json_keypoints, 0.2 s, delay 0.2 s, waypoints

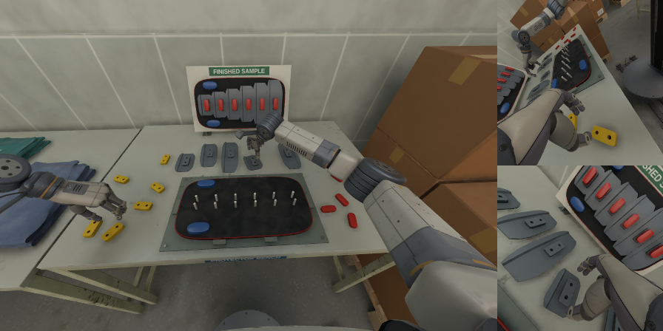R 707 -71 61, 0 0 -100, 97 25 0, 72, tips 15 3 124, 24 90 125, 6 90 125, -10 40 66, -21 39 60. L 412 396 85, 0 0 -100, -16 99 0, 42, tips 15 -19 124, 24 -76 126, 6 -76 125, -10 -40 66, -21 -39 60. Base. Head -4 44. Camera 132 -6 539, 72 -5 -69, -7 -100 0
{"right": {"points": [706.8, -70.2, 180.8, 662.5, -82.0, 60.7, 751.7, -59.1, 60.9], "thumb": [15.1, 3.1, 124.4], "index": [23.9, 90.0, 125.5], "middle": [6.0, 90.3, 125.3], "ring": [-10.0, 40.0, 65.8], "little": [-21.5, 39.1, 60.0]}, "left": {"points": [412.5, 395.8, 205.3, 407.5, 426.1, 85.3, 417.1, 365.1, 85.3], "thumb": [15.0, -18.8, 124.4], "index": [23.6, -75.7, 125.8], "middle": [6.1, -75.5, 125.4], "ring": [-9.7, -40.2, 66.4], "little": [-20.6, -39.2, 59.7]}, "base": [0.0, 0.0, 0.000], "head": [-0.070, 0.768]}

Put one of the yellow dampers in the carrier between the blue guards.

{"right": {"points": [706.6, -69.7, 180.0, 662.4, -82.3, 60.0, 751.4, -58.1, 60.1], "thumb": [15.1, 2.1, 124.4], "index": [23.3, 90.5, 125.3], "middle": [6.1, 90.4, 125.3], "ring": [-10.0, 40.0, 65.6], "little": [-21.4, 39.0, 60.1]}, "left": {"points": [405.0, 408.3, 197.3, 409.7, 438.8, 77.3, 400.7, 377.5, 77.3], "thumb": [15.0, -17.7, 124.4], "index": [23.7, -75.7, 125.8], "middle": [6.1, -75.5, 125.5], "ring": [-9.8, -40.9, 66.0], "little": [-21.2, -39.3, 59.7]}, "base": [0.0, 0.2, 0.000], "head": [-0.068, 0.768]}
